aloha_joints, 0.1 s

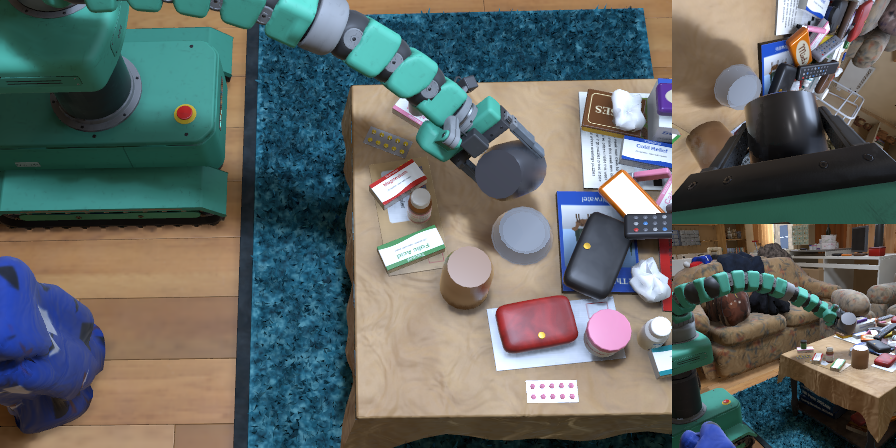R joints 65 24 -30 9 -38 6 115, 815 -376 171, 70 -41 -58, 70 29 65, 91. Torso joints 30. Camera 564 -1080 1633, -3 38 -92, 100 -1 -3
[1.138, 0.427, -0.524, 0.155, -0.657, 0.099, 2.005, 0.82, 0.030]

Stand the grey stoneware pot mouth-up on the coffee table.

[1.122, 0.418, -0.461, 0.179, -0.548, 0.060, 2.005, 0.73, 0.030]
